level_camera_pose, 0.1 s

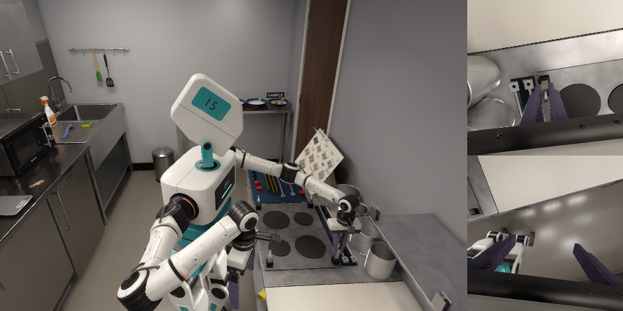R 22 736 565, 0 100 0, -35 0 -94, 128. L 452 966 910, -1 100 0, -100 -1 -4, 15. Base. Camera 1046, 0 47 88, 100 1 0
R506684391500600500465500406128 L613741478499600500400499496015 B500500500

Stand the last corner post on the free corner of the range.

L613743478499600500400499496000
